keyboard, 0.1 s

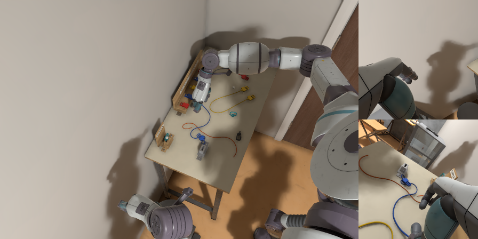R 46 1291 822, -2 100 1, -52 0 -85, 23, tips 27 28 133, 26 87 135, 9 55 85. L -154 1000 221, 0 100 0, 90 0 -44, 119, tips 21 14 152, 30 -130 154, 6 -130 154. Base. Camera 2130, -4 87 50, 100 5 0

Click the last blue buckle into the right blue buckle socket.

R> a2 f2 s25 e3
